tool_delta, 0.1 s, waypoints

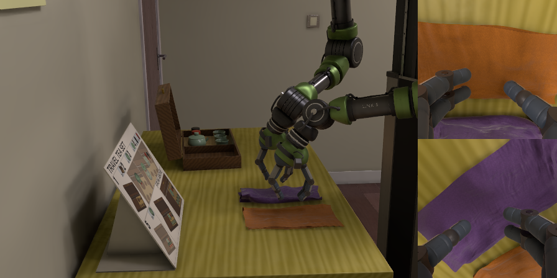R 187 553 1503, 6 100 -6, 86 -8 -50, 37, tips 0 -28 145, 12 26 147, -12 27 147. L 208 547 1333, 0 100 0, -100 0 3, 37, tips 0 28 145, 12 -27 146, -12 -26 147. Base. Camera 619, -1 27 96, 100 3 0

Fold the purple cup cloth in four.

R506515495507503447501t500500500i500501500m500500500 L501499500500500499500t500500500i500500500m500500500 B500499500
